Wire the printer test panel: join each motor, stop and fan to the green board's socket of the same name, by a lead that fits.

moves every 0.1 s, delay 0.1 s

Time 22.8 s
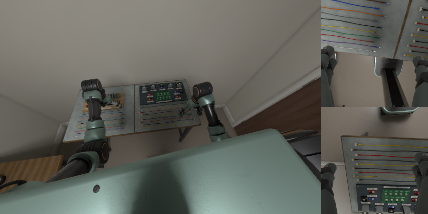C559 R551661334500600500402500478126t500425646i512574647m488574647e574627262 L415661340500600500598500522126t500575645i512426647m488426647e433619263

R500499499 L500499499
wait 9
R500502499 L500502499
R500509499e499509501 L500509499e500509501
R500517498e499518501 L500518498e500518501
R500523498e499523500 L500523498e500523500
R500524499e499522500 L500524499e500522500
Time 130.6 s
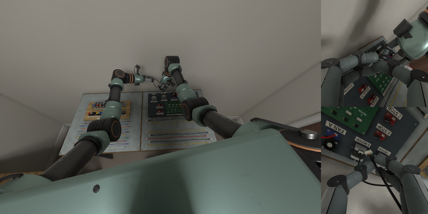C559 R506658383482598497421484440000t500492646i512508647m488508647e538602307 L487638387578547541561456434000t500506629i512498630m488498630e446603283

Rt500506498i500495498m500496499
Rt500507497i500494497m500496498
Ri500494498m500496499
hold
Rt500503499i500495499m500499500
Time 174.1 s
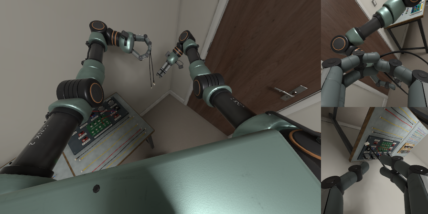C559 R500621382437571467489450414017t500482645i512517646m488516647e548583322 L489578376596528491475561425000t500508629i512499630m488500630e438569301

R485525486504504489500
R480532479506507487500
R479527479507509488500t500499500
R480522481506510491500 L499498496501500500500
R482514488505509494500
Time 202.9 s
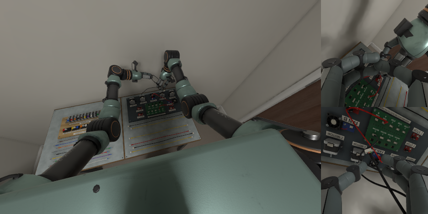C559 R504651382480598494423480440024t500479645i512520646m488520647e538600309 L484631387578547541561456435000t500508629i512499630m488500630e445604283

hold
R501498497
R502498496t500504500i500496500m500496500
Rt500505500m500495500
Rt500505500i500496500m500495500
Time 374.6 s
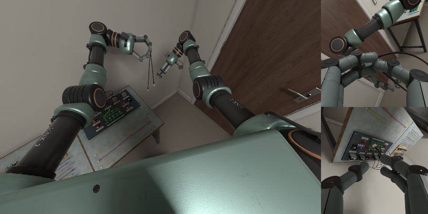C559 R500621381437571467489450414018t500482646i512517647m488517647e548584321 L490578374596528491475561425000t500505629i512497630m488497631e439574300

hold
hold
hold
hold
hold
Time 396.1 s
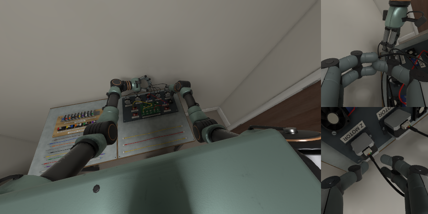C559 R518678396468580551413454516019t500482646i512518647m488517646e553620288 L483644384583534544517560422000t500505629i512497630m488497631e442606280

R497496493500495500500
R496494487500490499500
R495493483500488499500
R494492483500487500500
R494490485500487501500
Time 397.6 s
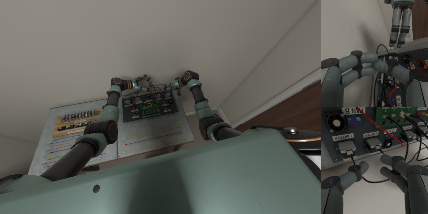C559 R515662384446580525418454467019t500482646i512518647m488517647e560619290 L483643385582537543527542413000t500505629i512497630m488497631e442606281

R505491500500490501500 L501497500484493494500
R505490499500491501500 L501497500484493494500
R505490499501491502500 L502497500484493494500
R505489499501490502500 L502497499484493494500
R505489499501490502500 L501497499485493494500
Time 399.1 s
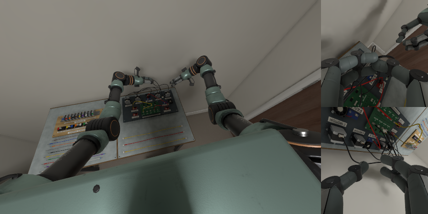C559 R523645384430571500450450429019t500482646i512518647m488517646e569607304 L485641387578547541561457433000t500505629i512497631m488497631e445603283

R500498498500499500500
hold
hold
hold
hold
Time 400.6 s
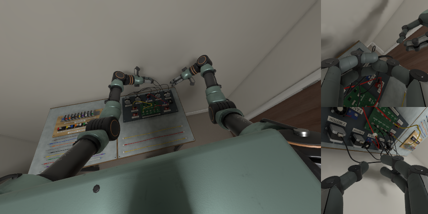C559 R523644384430571499451450428019t500482646i512518647m488517646e569607305 L485641387578547541561456434000t500505629i512497631m488497631e445603283

hold
hold
hold
hold
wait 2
R491509493497502494500t500497500i500502500m500503500
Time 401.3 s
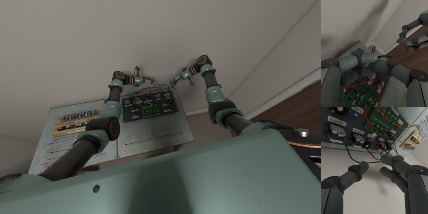C559 R524644384430571499451450428019t500482646i512518647m488517646e569607305 L485641387578547541561456434000t500505629i512497631m488497631e445603283

R483518489495505488500
R478522486494506485500t500498500 L499499498
R479519487495507485500
R481516487496508486500
R484513488497509486500
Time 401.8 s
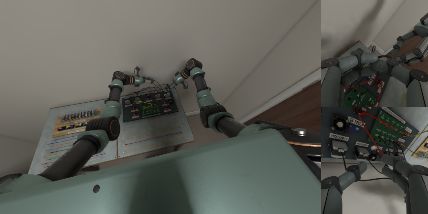C559 R516654379446584498435457438024t500479646i512520647m488520647e560611302 L485641387578547541561456434000t500505629i512497631m488497631e445603283

R486510490498509486500
R486509490499510486500
R487506491500511487500
R488503491500512488500
R490501492501513489500
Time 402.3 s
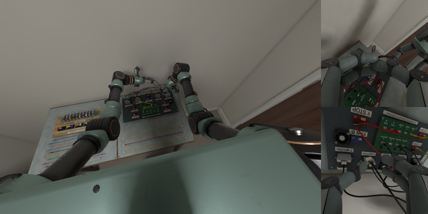C559 R509659375468595504416473453024t500479646i512520647m488520647e547615296 L485641387578547541561456434000t500505629i512497631m488497631e445603283

R492499494501512490500
R493498496502512490500
R494498500502510492500
R495501505501507495500
R497502510
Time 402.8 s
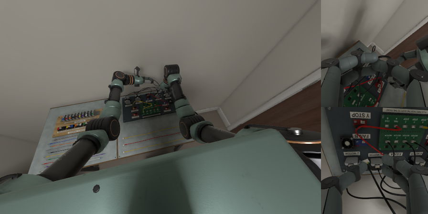C559 R506660374485598511405489470024t500479646i512520647m488520647e537615291 L485641387578547541561456434000t500505629i512497631m488497631e445603284

R498503513500501499500
R499503513
R500502508
hold
hold
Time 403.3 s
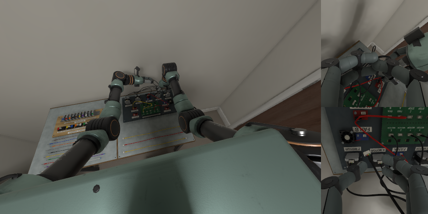C559 R505662379486598511404490472024t500479646i512520647m488520647e535611296 L485641387578547541562456434000t500505629i512497631m488497631e445603283

hold
hold
R501499500
R502499501t500505500i500495500m500496500
R502499501t500506500m500495500
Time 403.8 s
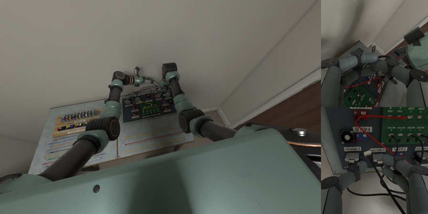C559 R505662380486598511404490472024t500479646i512520647m488520647e536611296 L485641387578547541561456434000t500505629i512497631m488497631e445603283

Ri500495500
Rt500506500i500494500m500495500
Rt500506500i500495500m500495500
Rt500506500i500494500m500495500
Rt500506500i500494500m500495500
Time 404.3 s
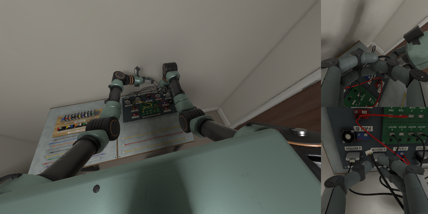C559 R506662380486598511404490472007t500488646i512512647m488513647e536611297 L485641387578547541561456434000t500505629i512497631m488497631e445603283

Rt500506500i500494500m500495500
Rt500506500i500494500m500495500
Rt500506500i500494500m500495500
Rt500506499i500493499m500495500
Ri500496499m500495500
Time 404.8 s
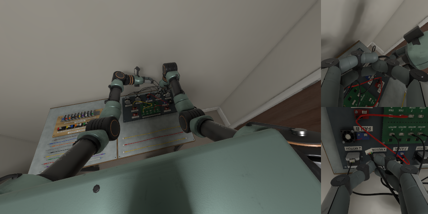C559 R505662380486598511405490472000t500494647i512507648m488506647e536611297 L485641387578547541561456434000t500505629i512497631m488497631e445603283

Rm500494499
Rt500507497i500493497m500497499
Rt500509496i500491496m500496498
Rt500508497i500492497m500498498
Rt500507497
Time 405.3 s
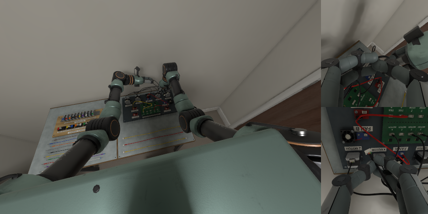C559 R505662380486598511405490472000t500495647i512507648m488504647e536611297 L485641387578547541561456434000t500505629i512497631m488497631e445603283

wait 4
R501498499
hold
hold
R500499499
hold
hold
Lt500493493i500505495m500505495
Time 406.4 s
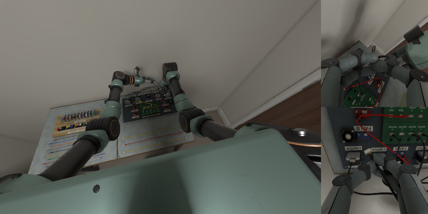C559 R506661380486598511405490472000t500495647i512506648m488504646e536611297 L485641387578547541561456434000t500505629i512497631m488497631e445603283

Lt500507498i500491499m500491499
Lt500518501i500482500m500482500
Lt500520501i500480501m500480501
Lt500516502i500481501m500482501
Lt500506500i500486500m500488500
Li500496500m500496500
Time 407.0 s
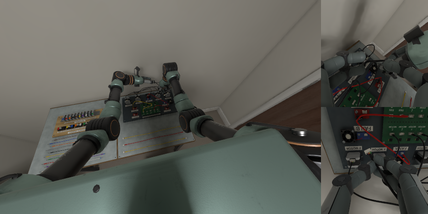C559 R506661380486598511404490472000t500495647i512506648m488504646e536611297 L485641387578547541561456434030t500524630i512477630m488477630e445603283

Li500502500m500502500
hold
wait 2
Lm500501500
L499498498
L498497497
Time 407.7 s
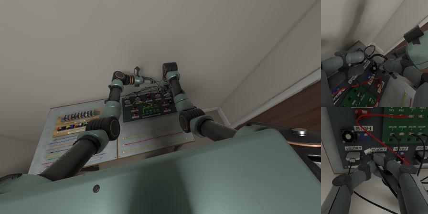C559 R506662380486598511405490472000t500495647i512506648m488504646e536611297 L485641387578547541561456434030t500524629i512477630m488477630e445603283

R500498499 L494495495
R500496499 L490493493
R500492499 L484489490
R500488498 L481487488
R500483498 L479486486
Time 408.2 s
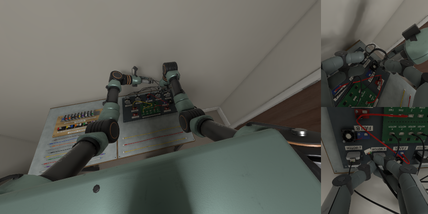C559 R506660380486598511405490472000t500495647i512506648m488504646e536611297 L481639385578547542562456434029t500524629i512477630m488477630e444605281

R500481498 L480487487
R500485499 L487491491
hold
hold
hold
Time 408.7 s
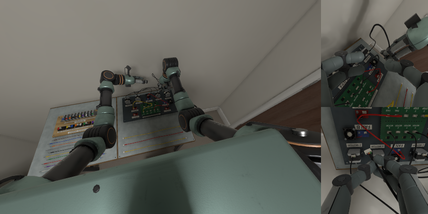C559 R506654380486598511405490472000t500495647i512506648m488504646e536610298 L474634381578547542562456434029t500524629i512477630m488477630e440609277

hold
L500498499
hold
hold
R501496499 L491500489502500504500
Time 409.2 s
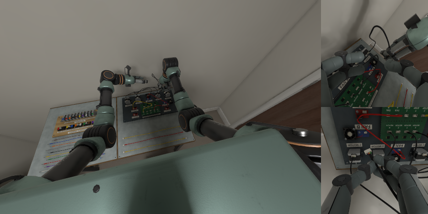C559 R506654380486598511405490472000t500495647i512506648m488504646e535610298 L474634381578547541561456434029t500524629i512477630m488477630e440609277

R501493499 L482502479505501508500
R500491499 L477502471506501510500
R499491498 L478500470505501510500
R500491498 L478500469505501511500
R500490499 L479500470505501511500
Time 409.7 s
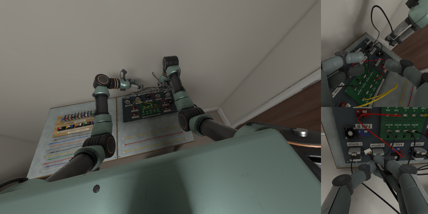C559 R506651380486598511405490472000t500495647i512506648m488504646e535610298 L465635371572554544566469431029t500524629i512477630m488477630e439616268

R500488500 L480501472504501511500
R500486499 L481501473504501510500
R501484498 L481501473505501509500
R501482498 L481501473505501509500
R500481499 L482499473504501510500
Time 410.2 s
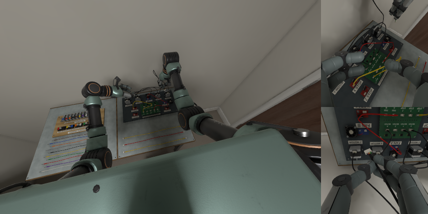C559 R506646380486598511405490472000t500495647i512506648m488504646e535609299 L455636357562562548569488428029t500524629i512477630m488477630e435623254

R500483499 L485498475504502509500
R501488499 L491499483502501506500
hold
hold
hold
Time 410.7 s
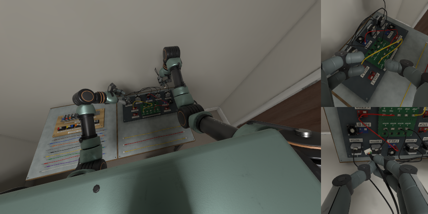C559 R506639380486598512404490472000t500495647i512506648m488504646e534607301 L448636348554567551569500427029t500524629i512477630m488477630e432626246

hold
hold
L500499499
hold
hold
